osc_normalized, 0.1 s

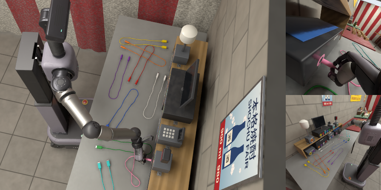R 530 -458 28, 47 -11 -87, -22 -97 0, 0, tips 14 35 89, 16 43 91, 6 38 53, -8 36 47. Base. Camera 386 -857 1816, 7 42 -91, 100 0 7

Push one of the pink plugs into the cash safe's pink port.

[-0.002, -0.008, -0.007, 0.000, 0.000, 0.000, 1.00, 0.000, 0.000, 0.000, 0.000, 0.000, 0.000, 0.000, 0.000, 0.000, 0.000, 0.000, 0.000, 0.000, 0.000, 0.000]
